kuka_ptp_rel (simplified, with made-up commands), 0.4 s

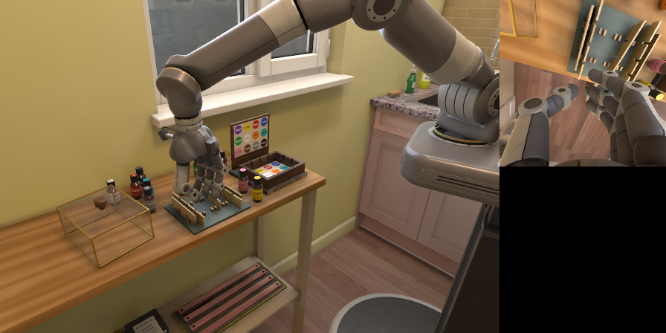R joints -57 52 -26 72 -3 75 101, 564 422 120, 0 -9 -100, -2 -100 9, 14, tips 0 -20 176, 30 17 178, 0 17 178, -30 17 178. Torso joints 817. Base. Camera 64 930 543, 51 -73 -45, -83 -56 -1

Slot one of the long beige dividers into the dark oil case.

PTP_REL {A1 -0.44, A2 4.18, A3 -1.77, A4 -1.37, A5 3.90, A6 -0.54, A7 10.61}
GRIP(13.4)
